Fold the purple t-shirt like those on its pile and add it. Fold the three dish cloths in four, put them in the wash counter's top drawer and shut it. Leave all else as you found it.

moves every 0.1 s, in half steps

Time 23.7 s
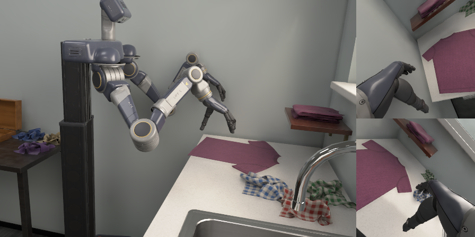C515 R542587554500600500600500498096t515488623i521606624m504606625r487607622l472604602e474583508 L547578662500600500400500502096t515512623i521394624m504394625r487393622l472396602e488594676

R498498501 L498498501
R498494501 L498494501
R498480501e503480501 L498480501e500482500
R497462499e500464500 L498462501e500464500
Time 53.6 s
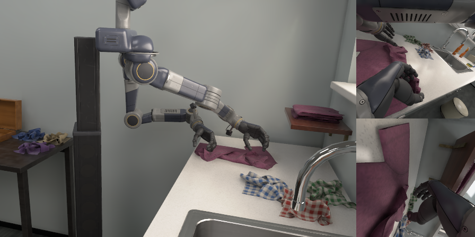C515 R594617586507550414600499508048t515515624i521578626m504578625r487578622l473581610e532558564 L532619590470547417406499534048t515485624i521422626m504422625r488422622l472420609e446605645

hold
R496498500
R497494508504500500500 L500496509504500498500
R499488521509500500500 L504490522507498496500
R497478535514500502500 L510482538512498497500
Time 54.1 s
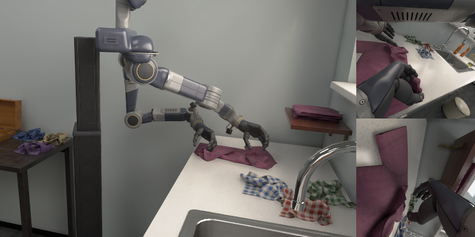C515 R594616588507553415600499508048t515515624i521578626m504578625r487578622l473581610e532557564 L533618592471549418406500533048t515485624i521422626m504422625r488422622l472420609e446605645

R496472542520500504500 L512476548517498494500
R494468529526500503500 L510472539522498491500
R491466509528502502500 L505470524524498490500
R489464496530504501500 L503470514525500492500
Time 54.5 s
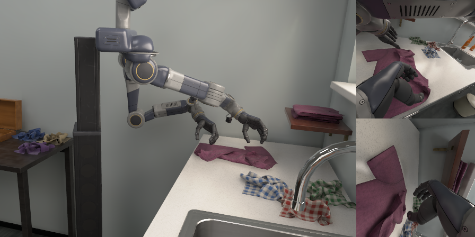C515 R593610595505567426600500507048t515515624i521578626m504578625r487578622l473581610e535553560 L535613601475563426405500531048t515485624i521422626m504422625r488422622l472420609e449605647

R488466495530502501500e518482446 L501470511527500491500
R490466494530502501500 L500470509527500491500
R490466494530504501500 L497470508525500492500
R489468492528504502500 L496472506524502490500
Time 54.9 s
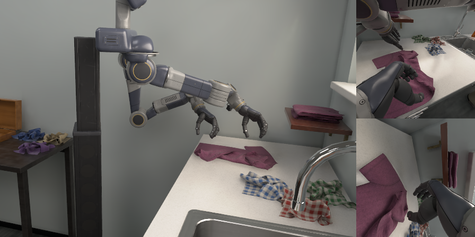C515 R591604594504582443600499505048t515515624i521578626m504578625r487578622l473581610e538551548 L536608604480577440405499531048t515485624i521422626m504422625r488422622l472420609e453604648

R491468491528502502500 L495472504526502489500
R493468490528502502500 L495474503525500492500
R494470487525504501500 L493476499523500493500
R495478489518502500500 L495482498517500494500
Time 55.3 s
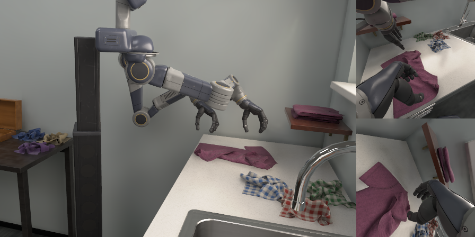C515 R590598593502592461600499503048t515515624i521578626m504578625r487578622l473581610e538551537 L535603605485588456405500531048t515485624i521422626m504422625r488422622l472420609e457603649

R495488494512500501500 L497488499509500496500
hold
R498498501
hold
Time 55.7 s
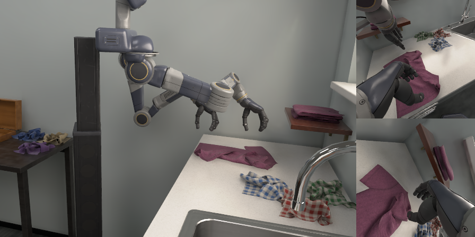C515 R589596592501594466600500503048t515515624i521578626m504578625r487578622l473581610e538551534 L535601605487590459405500531048t515485624i521422626m504422625r488422622l472420609e458603649

hold
Rt500504500i500495500m500496500r500496500l500498500 L496498497502502499500t500495500i500504500m500504500r500505500l500505500
R499498498502498499500t500505500m500495500r500495500l500497500 L497500495502506499500t500488500i500512500m500512500r500512500l500513500
R501500497503494501500t500505500i500495500m500495500r500495500l500497500 L498500492504510498500t500488500i500512500m500512500r500512500
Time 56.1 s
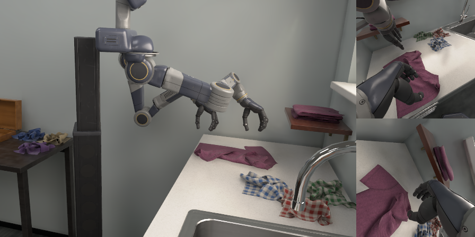C515 R590596592501594466600500504041t515518624i521574626m504575625r487575622l473579610e538551533 L535601605486591460406500533038t515480625i521427626m504427625r488428622l472426609e458603649

R503502496503492501500m500499500l500496500e499496485 L501502488504512498500t500496499i500503499m500501499r500505500l500505500
R503502496504488500500t501511498i500493499m500497499 L501502484505518496500t501483496i500509498m500504499r500502500l500502500
R505502496505486502500t500502500i500498500m500499500 L502504481506522495500t500499500i500502500m500501500
R506504495508482503500t499499501i500502500 L503506479506526495500t501488496i500508498m500506499
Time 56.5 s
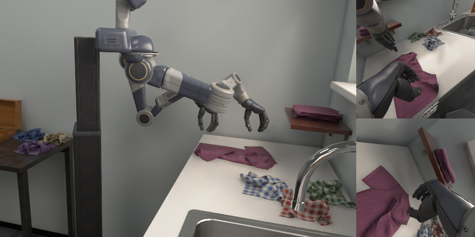C515 R591597592503595469599501512029t516526623i521568625m504571625r487573622l473575610e538551529 L536602602484593466411501545016t515466623i521437625m504433625r488434622l472432609e462602650

R506506495508480503500t499496501 L504506476507528492500t500505502i500498501m500502501
R506508495507480501500i500502500 L504506476507530492500t500495499i500502500m500501500
R506508495507480501500 L502508477507530492500t499507502i500496501m500499501
R506508495508482503500 L502508477507530492500
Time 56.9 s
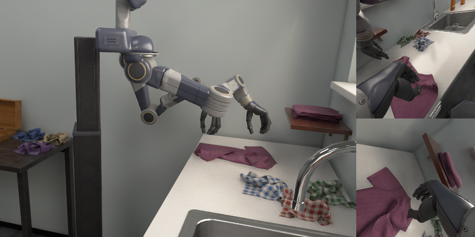C515 R593599591506597475596501527035t515522624i521572625m504572625r487573622l473575610e535553523 L537604597482595475423502564014t515466623i521438625m504435625r488434622l472432609e468600651

R506508495510482502500 L502510477508530494500
R506510495510480502500 L502510477508530494500
R506510495508480503500 L501510479507530492500
R508510494507480501500e491502478 L501510479507530492500
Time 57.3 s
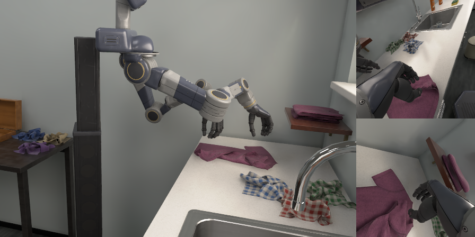C515 R595601590507598483591501541035t515522624i521572625m504572625r487573622l473575610e533556517 L538607593482597485440501580021t515471624i521435625m504435625r488434622l472432609e474597651

R506512495507480501500e490504480 L501512479507530492500
R506512495508482503500 L501510479505530493500
R506512495508482503500 L501512479504530494500
R508512494506482504500 L501512479503530492500
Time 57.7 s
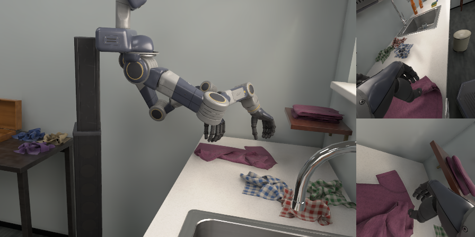C515 R597604589507599489584500554035t515522624i521572625m504572625r487573622l473575610e530558513 L539609588485599494461500592022t515471624i521435625m504435625r488434622l472432609e479594650

R508512494504482505500 L502510481502530490500
R509514496504484505500 L502510481500530491500
R509514496506484504500 L502512481500530491500
R507516496506484504500 L500514482500530491500
